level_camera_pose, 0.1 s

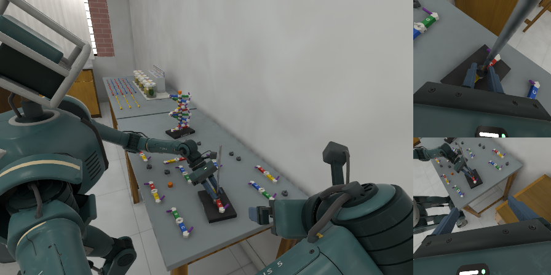R 155 296 285, -3 69 73, 100 0 4, 110. L 62 588 658, 57 69 -44, -61 0 -79, 24. Base. Camera 1429, 2 46 89, 100 -4 0
R539574321497569573600500504110 L516647415557569456439500421024 B500500500

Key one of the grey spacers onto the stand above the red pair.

L516647415557569456439500421014
